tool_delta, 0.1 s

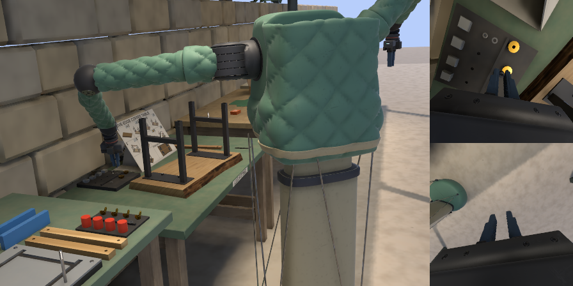R 889 270 2277, 0 100 0, 65 0 76, 22. L -545 675 2128, 2 98 19, 99 0 -14, 12. Base. Camera 1491, -2 27 96, 100 6 0

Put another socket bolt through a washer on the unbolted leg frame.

R500500499 L537543489499500503489 B500500500
